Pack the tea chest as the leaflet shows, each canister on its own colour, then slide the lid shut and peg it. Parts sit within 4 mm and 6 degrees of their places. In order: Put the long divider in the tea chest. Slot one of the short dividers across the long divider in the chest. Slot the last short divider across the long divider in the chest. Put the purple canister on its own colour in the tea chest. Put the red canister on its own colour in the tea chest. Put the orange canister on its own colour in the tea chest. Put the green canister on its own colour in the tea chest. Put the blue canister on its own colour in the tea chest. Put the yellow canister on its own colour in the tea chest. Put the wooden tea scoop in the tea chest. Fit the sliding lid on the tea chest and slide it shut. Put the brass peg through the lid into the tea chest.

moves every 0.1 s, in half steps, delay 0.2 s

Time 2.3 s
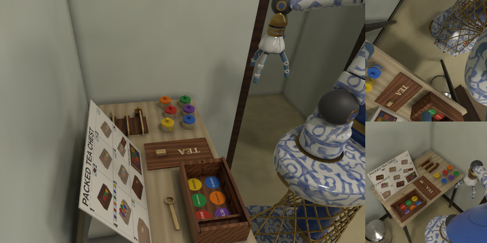C538 R584616485500600501538501408142t500418647i571541647m429541647e656539448

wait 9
R497500499
R486504496500506500500t500506500i495497500m505497500
R472510491501514502500t500512500i490494500m510494500
R446518483502524503500t500511500i490494500m510494500
R424524477502532503500t500509499i491495499m509495499
R409530475502538503500t500506500i491495500m509495500
R406532474503540505500t500505500i490495500m510495500
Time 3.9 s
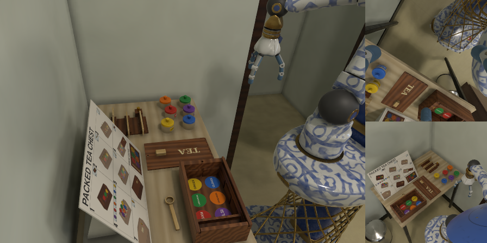C538 R578618483499600501529502404126t500429647i562535647m438535647e649536446

R422524478503532505500t500506500i490494500m510494500
R443514485503524505500t500507500i490494500m510494500e441494474
R452510489503520505500t500508500i490494500m510494500
R452514489503520505500t500508500i490494500m510494500
R436520482502526503500t500508500i490494500m510494500
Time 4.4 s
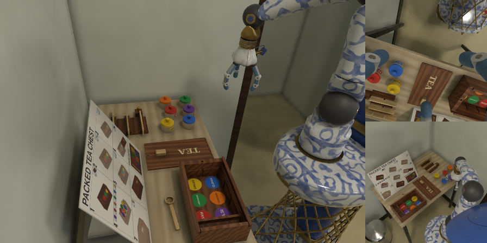C538 R557625476497600504500504400098t500439647i548528647m452528647e623530435

R415526473501534506500t500508500i490494500m510494500
R402532471501540506500t500509500i489494500m511494500
R398532469503542505500t500510500i489494500m511494500e421532546
R397532467503542505500t500512500i489494500m511494500e413534530
R397532467504542507500t500512500i489494500m511494500e413538525
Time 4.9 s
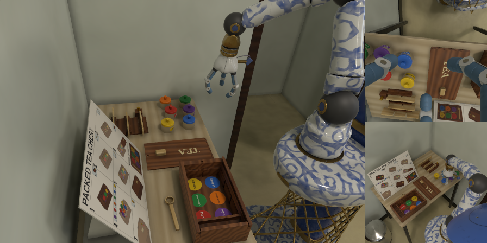C538 R538631471495600506472504404067t500451647i533519647m467519647e615536453

R398530469504542507500t500512500i490494500m510494500e412546528
R398530469502542508500t500513500i495497500m505497500e412556528
R398532469502542508500t500513500i496498500m504498500e412566528
R400530468502542508500t500507500i498498499m502499499e410570516
R397530467502542508500t500506497i489494495m511494495e409574502
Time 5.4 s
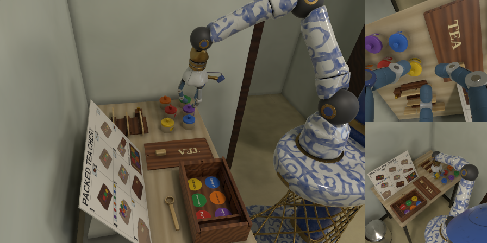C538 R511641463494599511437505422032t500470647i518511647m482511647e590548462

R398530469504542507500t500503500i499499500m501499500e409580491
R398530469504542507500t500505498i496498498m504497498e410586476
R397530470502542508500t500509497i492495495m508495495e413592463
R402534471502538508500t500501501i503502501m497502501
R411538475502534508500
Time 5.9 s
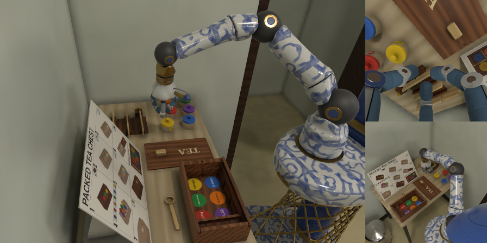C538 R484650455495599516412504452017t500480646i513508645m487508645e565569461

R436536482501526506500
R464532491500516504500
R486520499
R494506501
R498498501501500502500
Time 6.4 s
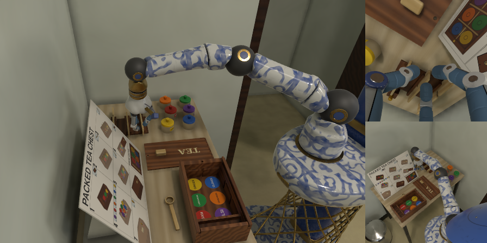C538 R466660449497598518402501478020t500482647i516509646m484509646e549591446

hold
hold
R500502500
R500502500e498494501
Re498488504
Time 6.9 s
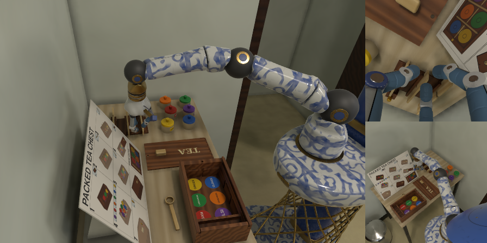C538 R465661449496598519402500478021t500481647i516509646m484509646e548591446

Re498482504
Re498480504
R500500500e497480502
Re497484502
R500498500
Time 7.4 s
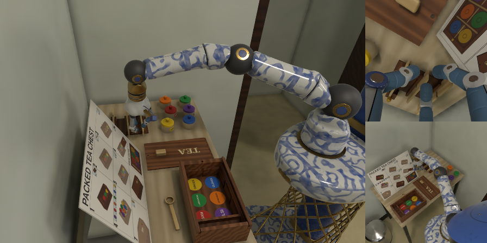C538 R465661449496598519402500478021t500481647i516509646m484509646e548588447

Re499494503
hold
hold
hold
hold
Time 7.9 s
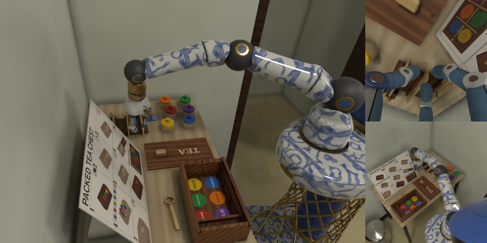C538 R465661449496598519402500478021t500481647i516509646m484509646e547585447

B500499500
B503491500
B506479500
R498502504 B510466500
B513455500
B515447500
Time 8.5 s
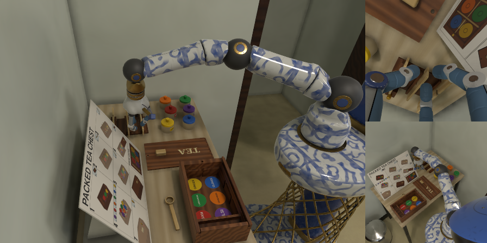C538 R462660452496598519402500478021t500481647i516509646m484509646e545585450

B517441500
B517439500
B517441500
B515446500
B514453500
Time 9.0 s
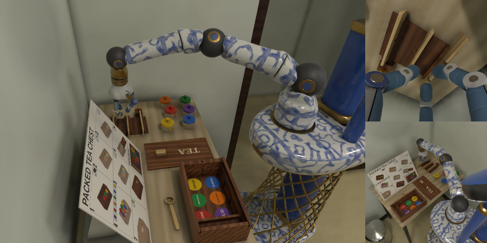C538 R444661476496598519402500478021t500481647i516509646m484509646e526585473

B511463500
B507475500
B503488500
hold
hold
